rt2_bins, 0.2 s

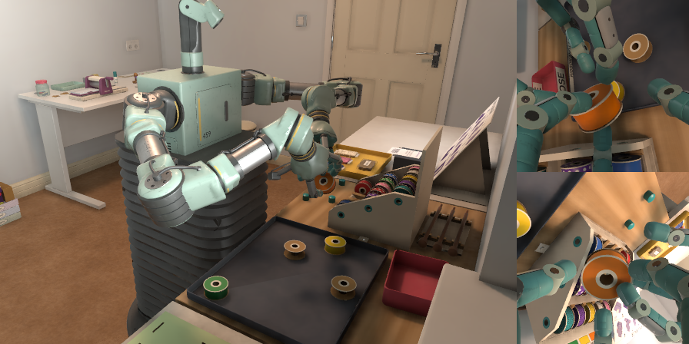R 473 -40 180, -2 70 -71, -27 69 68, 54, tips 0 -36 146, 31 17 146, -30 18 146. L 452 6 174, 39 -64 -66, -92 -29 -27, 46, tips 0 53 147, 20 -9 148, -16 -10 148. Base. Camera 862 -910 594, -51 77 -39, 83 55 1

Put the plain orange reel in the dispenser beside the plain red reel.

0 120 95 122 112 134 109 156 128 128 128 128 129 128 127 128 128 129 151 122 155 128 128 199 128 128 128 128 128 128 128 128 128 128 128 128
